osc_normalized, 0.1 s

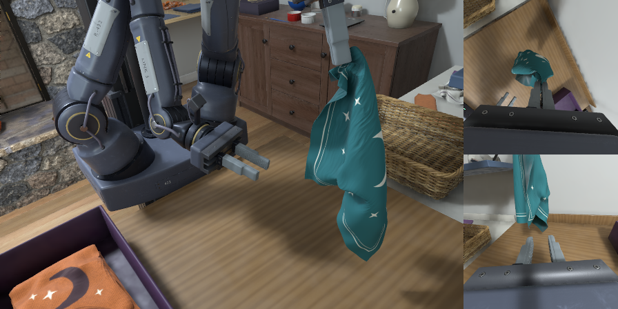R 459 -1 181, 93 29 -21, 29 -96 0, 28. L 584 52 405, 31 -1 -95, 76 -60 26, 2. Base. Camera 860 -319 558, -69 46 -55, 60 79 -10

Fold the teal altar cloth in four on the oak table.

[0.004, 0.011, -0.004, 0.004, -0.009, -0.013, 0.49, 0.001, -0.002, -0.004, -0.018, -0.005, 0.068, 0.96, 0.000, 0.000, 0.000]
